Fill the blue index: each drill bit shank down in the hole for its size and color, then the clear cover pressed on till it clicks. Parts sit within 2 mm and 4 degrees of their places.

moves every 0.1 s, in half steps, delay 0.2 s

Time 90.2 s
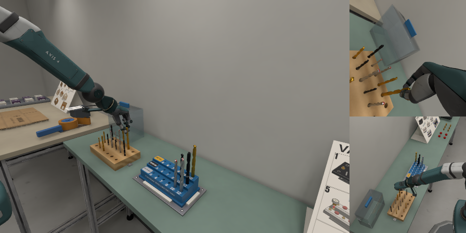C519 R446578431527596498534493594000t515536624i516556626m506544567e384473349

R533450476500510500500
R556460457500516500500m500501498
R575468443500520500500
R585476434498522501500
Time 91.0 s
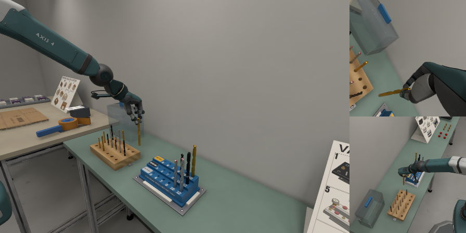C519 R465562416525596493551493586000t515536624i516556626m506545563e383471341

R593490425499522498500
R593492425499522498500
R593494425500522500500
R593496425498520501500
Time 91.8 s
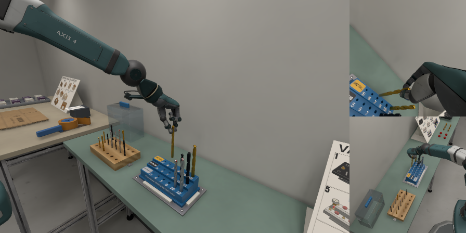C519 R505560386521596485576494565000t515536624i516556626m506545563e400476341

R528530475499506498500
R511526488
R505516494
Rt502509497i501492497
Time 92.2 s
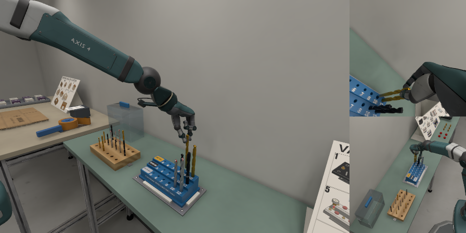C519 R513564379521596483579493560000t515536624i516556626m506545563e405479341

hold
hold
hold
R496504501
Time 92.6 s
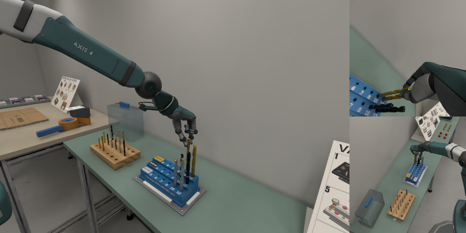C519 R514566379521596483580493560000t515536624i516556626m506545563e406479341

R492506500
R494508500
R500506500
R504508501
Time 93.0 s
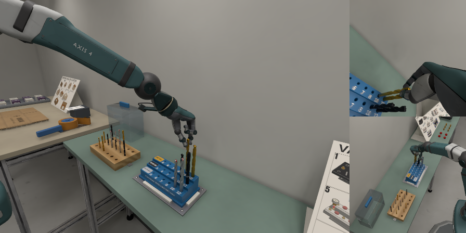C519 R513567379521596483580493560000t515536624i516556626m506545563e406479341

R504510501
R502506499
hold
hold
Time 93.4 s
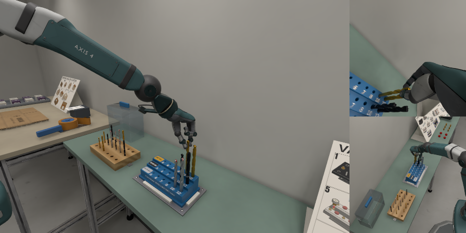C519 R513569379521596483580493560000t515536624i516556626m506545563e407480341

R500500500
hold
R500506500
R498514501
R500520500
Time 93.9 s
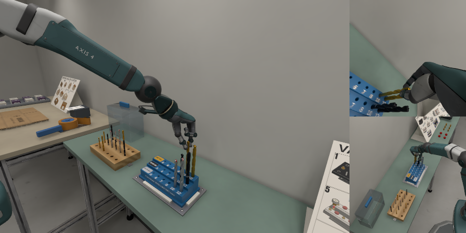C519 R514569379521596483580493560000t515536624i516556626m506545563e407480341

R500522500
R500520500
R500516500
hold
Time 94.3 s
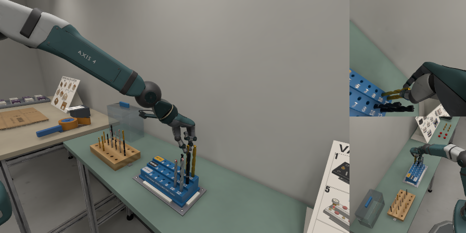C519 R513573379521596483580493560000t515536624i516556626m506545563e409481342

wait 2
Rt501505499i501496499
Rt500501500i500499500
Rt500498500i500502500
Rt500496500i499504500
Rt500496500
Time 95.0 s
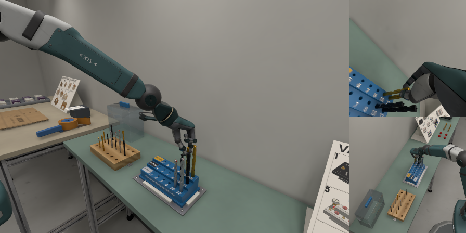C519 R513575379521596483580493560001t515535625i516557626m506545563e409481342

hold
Rt500499500i500503500m500498503
Rm500499503
Rm500499507
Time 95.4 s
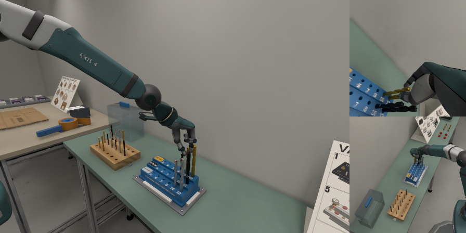C519 R513575379521596483580493560006t515531625i515561626m506545564e409481342

Rm500500504
R500494500
R500482500m500500502
R498466501
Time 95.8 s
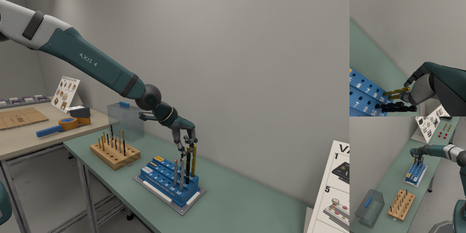C519 R513575379521596483580493560007t515531624i516562626m507544569e409481342

R496452501m500500502
R482452511500498500500m500500502
R460462526500492500500m500500502
R435476542500488500500m500500502
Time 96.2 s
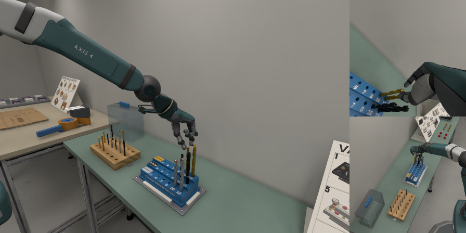C519 R512566380521596484579493561007t515531624i516563626m507544572e405479341

R416488554500484500500m500500502
R407498558500482500500
R405506561501482502500
R406510563501480502500
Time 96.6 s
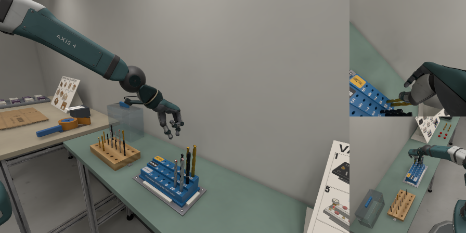C519 R496563389524596486572492569007t515531624i516563626m507543574e394474340

R404512563501478502500
R402512564501478502500
R402512564501478502500
R402514564501476502500
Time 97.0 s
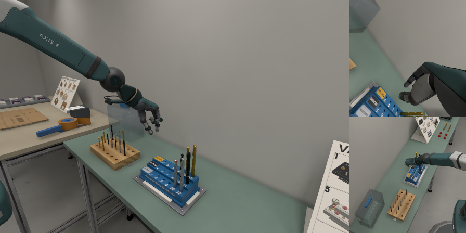C519 R479565400525596489563492577007t515531624i516563626m507543574e387472339

R403514566501476502500
R403514566501476502500
R402514564501474502500
R400514565500474500500
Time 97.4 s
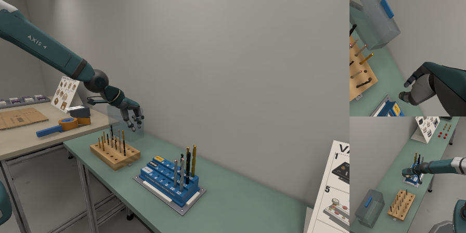C519 R460567412526596493549493587007t515531624i516563626m507543574e381470339

R400516565501474502500
R404522563501474502500
R407528560501476502500
R421534552501480502500
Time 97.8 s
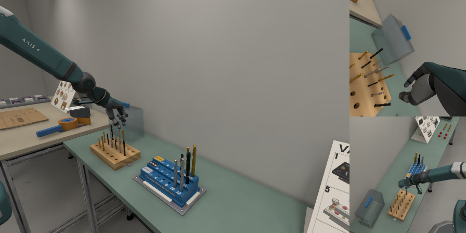C519 R441570424527596498533493594007t515531624i516563626m507543574e377470339

R440542538501484502500
R461548524500490500500
R481550512
R493542504
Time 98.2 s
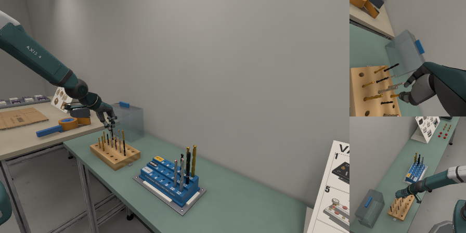C519 R426579433527596501519493598007t515531624i516563626m507543574e378471346

R497530503
R498518501
hold
hold
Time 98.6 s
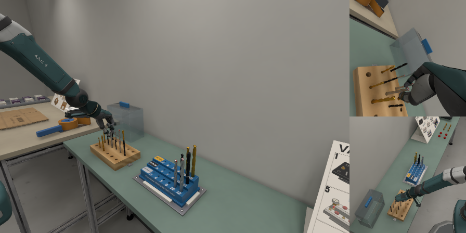C519 R426585434527596501519493598007t515531624i516563626m507543574e380473350

hold
Rt500505500i500494500
hold
Rt500505500i501493500
Rt500505500i501493500
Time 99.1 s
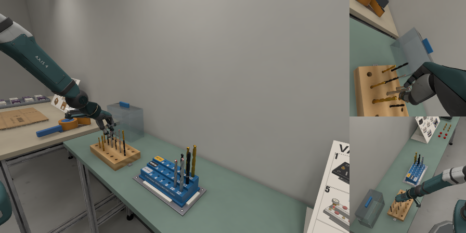C519 R425586434527596502519493598003t515533625i516560626m507543574e380473350

Rt500503500
Rt501504499i501495498m500500499
Rt501507497i501492497m500500497
Ri501493497
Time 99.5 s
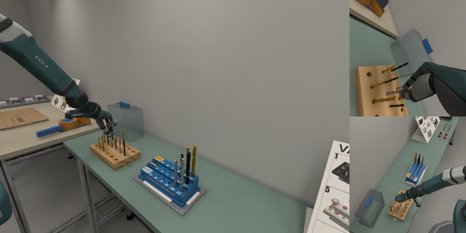C519 R425586434527596502519493598000t515536625i516555626m507543574e380473350

Rt501510497i501491497m500500497
Rt501509498m500500497
R500498500m500500497
R500494500
R500490500m500500497
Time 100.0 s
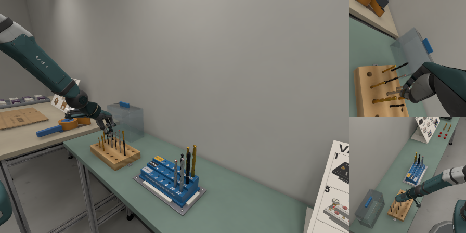C519 R425586434527596502519493598000t515537624i516555626m507544570e380473351

R500484500
R500472500
R500458500m500501498
R502440499
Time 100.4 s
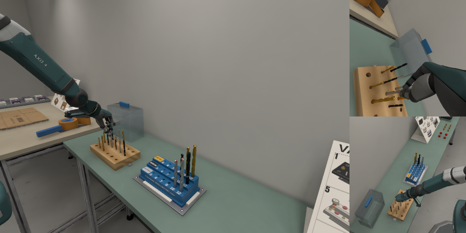C519 R425584434527596502519493598000t515537625i516555626m507544567e379472349

R505420496500502500500
R515408487500506500500
R531406472500510500500
R550420456500516500500
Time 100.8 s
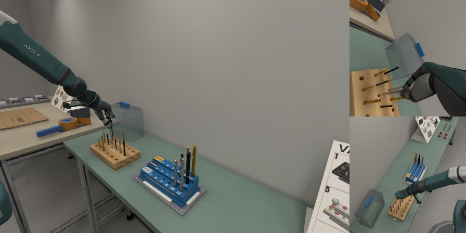C519 R426572434527596502519493598000t515537625i516555626m507545565e375470342

R567442443500520500500
R578466433498524501500
R585484427498526501500
R586498425500526500500
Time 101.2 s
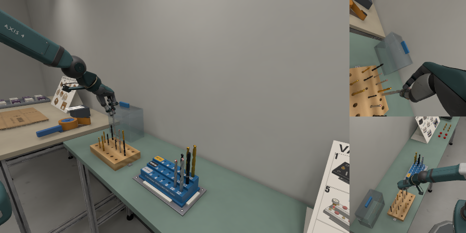C519 R437555424527596499531493595000t515537625i516555626m507545565e370469331

R588506424499526498500
R590510422499526498500
R592512421499526498500
R590514422500526500500
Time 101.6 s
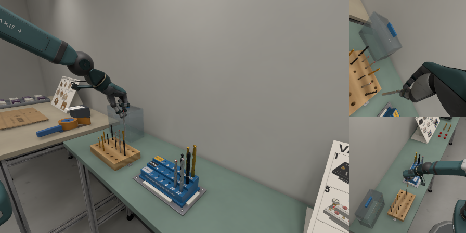C519 R451554411526596494547493588000t515537625i516555626m507545565e371469330

R590514422500526500500
R590516422499526498500
R589516420499524498500
R587522420498522499500
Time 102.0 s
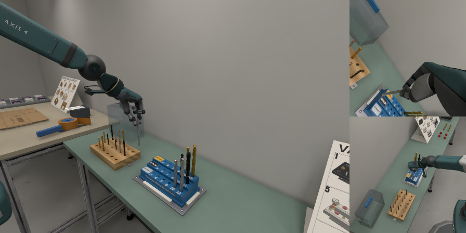C519 R471557395524597489564493576000t515537625i516555626m507545565e377469333

R586528423498522499500
R579538429499520498500
R569548436499518498500
R551552452499512498500
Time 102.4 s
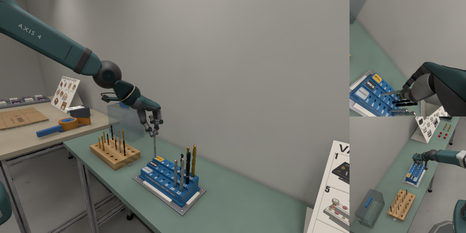C519 R488562380522596485576493565000t515537625i516555626m507545565e387471335

R530554468499508498500
R514546483
R506532492
R501518498
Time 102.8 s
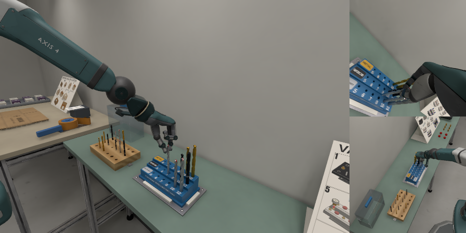C519 R497572372521596483580493559000t515537625i516555626m507545565e396474337

hold
hold
R500500500
hold
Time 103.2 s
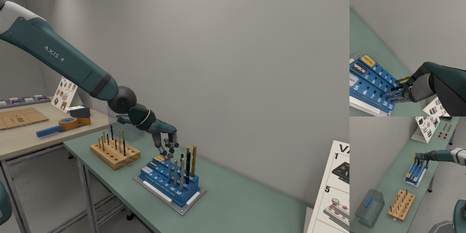C519 R497575371521596483580493559000t515537625i516555626m507545565e397475337

R499502498
R497504497
R497504497
R501504498
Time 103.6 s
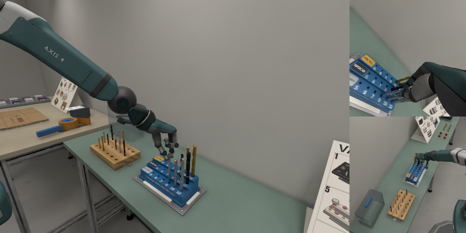C519 R497575371521596483580493559000t515537625i516555626m507545565e397475337

R504506499
R506510498
R504508499
hold
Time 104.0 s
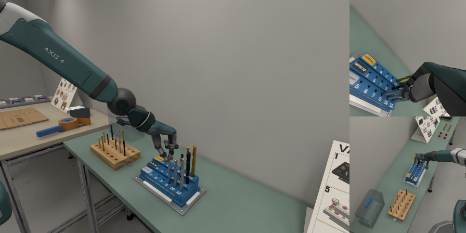C519 R498577371521596483581493559000t515537625i516555626m507545565e398475337

hold
hold
R501508502
R501516502
R501522502
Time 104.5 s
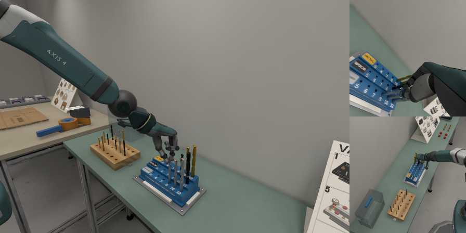C519 R498578371521596483581493559000t515537625i516555626m507545565e399475337

R501522502
R500520500
R500514500
R500508500
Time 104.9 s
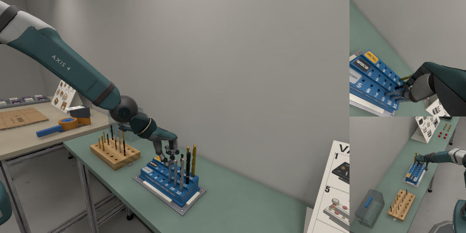C519 R498582371521596483580493559000t515537625i516555626m507545565e401476338

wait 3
Rt501505499i501496499
Rt500501500i500499500
Rt500498500i500502500
Rt500495500i499504500
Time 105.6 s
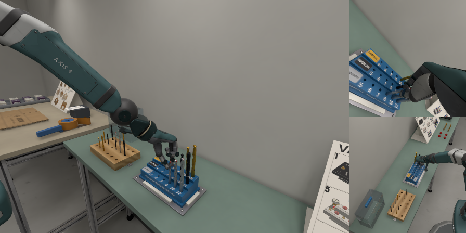C519 R498583371521596483580493559000t515537625i516555626m507545565e402477339

Rt500493499i499507499m500500502
Rt500495499
Rt500499500i500503500m500498505
Rt500501500i500501500m500498505
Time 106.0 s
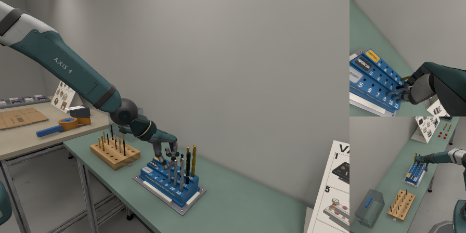C519 R498583371521596483580493559006t515531625i515560626m507545566e402477339

R500494500m500500503
R500482500m500500502
R498466501m499500502
R497452503m499500502
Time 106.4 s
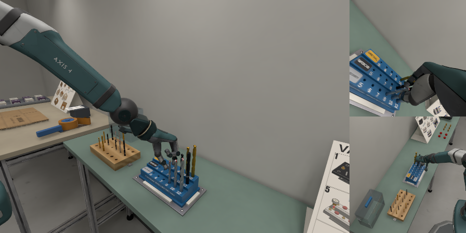C519 R498582371521596483580493559006t515531624i516562626m507543571e401476338

R486450515501496502500m500500502
R468456534501490502500m500501502
R447470555500486500500
R433480572500480500500
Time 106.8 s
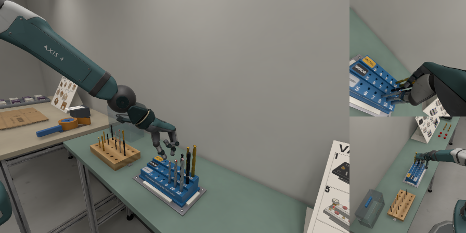C519 R496574373521596483579493560006t515531624i516562626m506543573e397474337

R425490580500478500500
R424496583500476500500
R422500583501476502500
R421502586501476502500
